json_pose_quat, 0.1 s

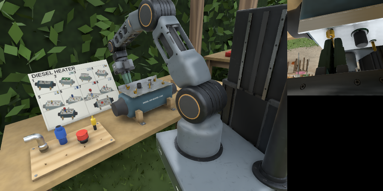R 235 -396 175, -15 37 -92, -92 -38 0, 3. Base. Camera 308 394 429, -17 -90 -40, -97 22 -8
{"arm": {"position": [0.235, -0.396, 0.175], "rotation": [0.114, -0.814, 0.544, 0.170], "gripper": 0.003}, "base": [0.000, 0.000, 0.000]}

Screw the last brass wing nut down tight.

{"arm": {"position": [0.222, -0.402, 0.176], "rotation": [0.158, -0.798, 0.532, 0.236], "gripper": 0.000}}
